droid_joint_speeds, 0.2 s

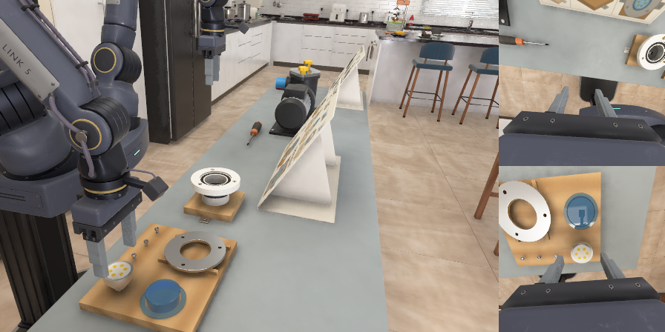R joints 34 21 12 119 -38 39 10, 356 -350 91, 0 0 -100, -5 -100 0, 70. L joints -2 0 5 116 -22 68 16, 340 236 262, 0 0 -100, 0 -100 0, 50. Torso joints 534. Base. Camera 649 -769 486, -16 89 -43, 98 20 5

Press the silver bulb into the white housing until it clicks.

[-0.02, 0.10, -0.06, 0.01, -0.09, -0.11, 0.08, 0.36, 0.00, 0.01, 0.00, -0.01, 0.00, 0.00, 0.00, 0.55, 0.000, 0.000, 0.000, 0.00]
